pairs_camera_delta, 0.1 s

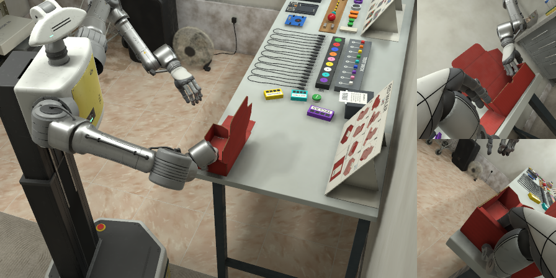R -6 122 1957, 4 73 68, 18 -68 71, 3, tips 21 60 122, 26 82 138, 6 77 136, -12 74 132. L -75 -161 2139, 36 88 30, -47 -11 87, 55, tips 13 -15 134, 25 -86 135, 6 -87 135, -11 -88 131. Base. Camera 2240, -4 -74 -67

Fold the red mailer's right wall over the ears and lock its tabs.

R: position x=-4 y=+1 z=+0 rotation rx=-0.7 ry=-0.7 rz=-0.5 grip=-3 thumb thumb_x=+4 thumb_y=+15 thumb_z=-12 index index_x=+1 index_y=-5 index_z=+0 middle middle_x=-1 middle_y=-10 middle_z=-4 ring ring_x=+0 ring_y=-4 ring_z=+0 | L: position x=+1 y=-1 z=+33 rotation rx=-6.5 ry=-1.1 rz=-5.1 grip=-1 thumb thumb_x=+0 thumb_y=+0 thumb_z=+0 index index_x=+1 index_y=+0 index_z=+0 middle middle_x=+0 middle_y=+0 middle_z=-1 ring ring_x=+0 ring_y=+0 ring_z=+0 | base forward=+0 left=+0 turn_left=+0.0
